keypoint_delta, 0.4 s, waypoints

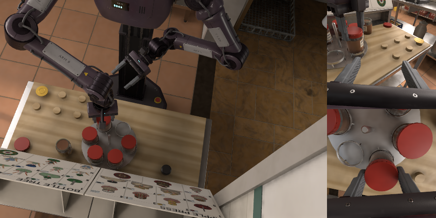R -83 1241 535, 0 100 0, -99 0 -17, 58. L -25 1216 710, -72 34 -60, -64 0 77, 79. Base. Camera 2227, 12 90 43, 99 -13 0

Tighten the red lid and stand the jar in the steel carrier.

R500520500488500498514500502 L500500500 B500500500
